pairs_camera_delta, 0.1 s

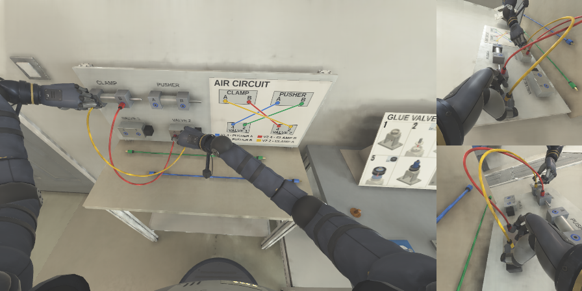R -134 -17 719, -22 -4 97, -94 -26 -23, 18, tips 17 25 106, 17 71 108, 6 44 72, -10 41 63, -22 40 57. L -448 -135 611, 14 0 99, -99 5 14, 18, tips 17 -24 106, 17 -71 107, 7 -43 73, -10 -40 63, -21 -39 59. Base. Camera 651, 0 -64 -77

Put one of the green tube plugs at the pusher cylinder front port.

R: position x=+8 y=+5 z=-26 rotation rx=+0.1 ry=+0.0 rz=+0.0 grip=+1 thumb thumb_x=+0 thumb_y=-1 thumb_z=+0 index index_x=+0 index_y=-1 index_z=+0 middle middle_x=+0 middle_y=+0 middle_z=+1 ring ring_x=+0 ring_y=+0 ring_z=+2 little little_x=+0 little_y=+0 little_z=+2 | L: position x=-1 y=+0 z=-10 rotation rx=+0.0 ry=+0.0 rz=+0.0 grip=+1 thumb thumb_x=+0 thumb_y=+0 thumb_z=+0 index index_x=+0 index_y=+0 index_z=+0 middle middle_x=+0 middle_y=+0 middle_z=+0 ring ring_x=+0 ring_y=+0 ring_z=+2 little little_x=+0 little_y=+0 little_z=+1 | base forward=+0 left=+0 turn_left=+0.0
